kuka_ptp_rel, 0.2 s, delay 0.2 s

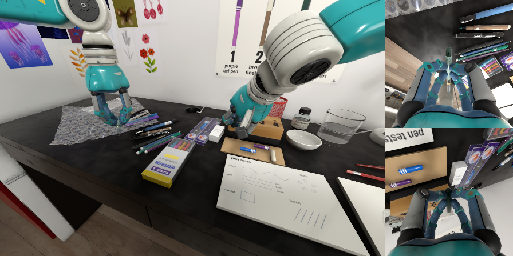R joints 89 38 -98 107 42 -59 82, 521 -64 80, 59 17 -79, 70 38 61, 13, tips 0 -13 119, 13 0 120, 0 14 120, -13 0 118. L joints 72 57 -69 104 -94 86 46, 453 233 97, -4 -1 -100, 97 -25 -4, 8, tips 0 9 121, 12 0 122, 0 -12 122, -11 0 122. Torso joints 386. Camera 167 11 252, 86 11 -50, 12 -99 0

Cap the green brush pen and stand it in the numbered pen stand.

R: PTP_REL {A1 2.47, A2 -0.80, A3 -5.77, A4 3.12, A5 -11.30, A6 -2.89, A7 -6.45}
R: GRIP(0.0)
R: SET_thumb({thumb_x 0.0, thumb_y -1.2, thumb_z 1.2})
R: SET_middle({middle_x 0.0, middle_y 0.0, middle_z 1.0})
R: SET_ring({ring_x 0.0, ring_y 1.0, ring_z 1.0})
L: PTP_REL {A1 1.50, A2 -2.54, A3 0.27, A4 -1.13, A5 0.73, A6 1.38, A7 13.96}
L: GRIP(0.6)
